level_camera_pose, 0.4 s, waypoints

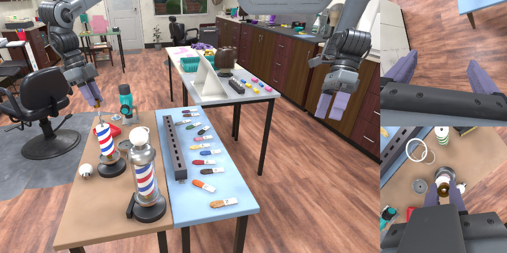R -339 324 758, 32 94 -13, -38 0 -93, 22. L 395 319 611, -28 88 -37, 14 42 89, 94. Camera 641, -1 50 87, 100 2 0
R415581439532594487462500407022 L599580403472588463514542589094

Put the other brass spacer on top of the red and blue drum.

R415585443532594489468500405018
